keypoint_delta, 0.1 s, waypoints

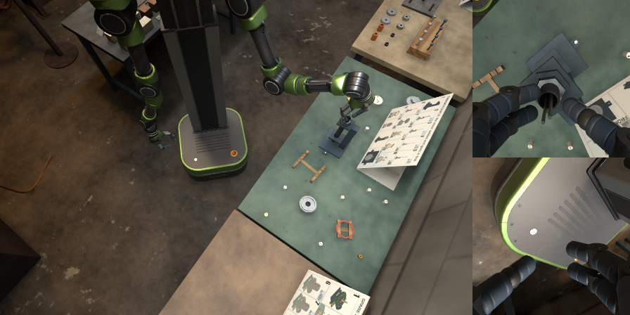R -440 1576 798, 52 84 13, 44 -40 81, 29, tips 0 -24 145, 12 23 147, -12 23 146. L 471 1051 652, -4 100 0, 98 4 17, 22, tips 0 20 145, 12 -19 147, -12 -20 146. Base. Camera 2042, -2 92 40, 100 2 0

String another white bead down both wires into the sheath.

R500500500502498503498502496i500500500m500500500 L500484499504500500496500499t500501500i500499500 B500500500
